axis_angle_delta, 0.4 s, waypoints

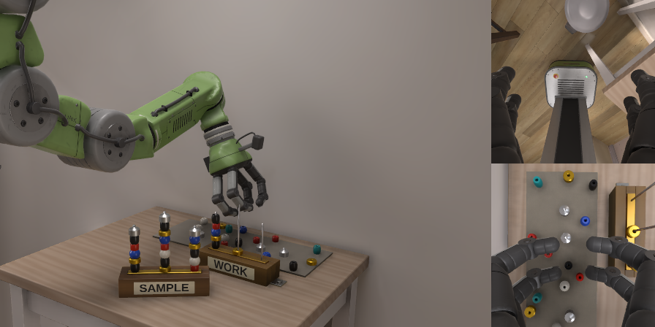R 366 -580 905, -30 -34 -89, -77 63 2, 26, tips 18 -21 131, 18 21 131, -18 21 131, -18 -21 130. L 461 -11 986, 0 0 -100, 0 -100 0, 126, tips 18 74 147, 18 -74 147, -18 -74 147, -18 74 147. Base. Camera -658 -377 1253, 96 -18 -23, -18 -98 3

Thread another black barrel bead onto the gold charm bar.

right position: 0.9 -0.1 -6.3; rotation: 0.37 -0.82 0.44 1.8; gripper: 2.7; thumb: 0.0 0.0 0.0; index: 0.0 0.0 0.0; middle: 0.0 -0.1 0.0; ring: 0.0 0.1 0.0
left position: -0.1 0.1 0.1
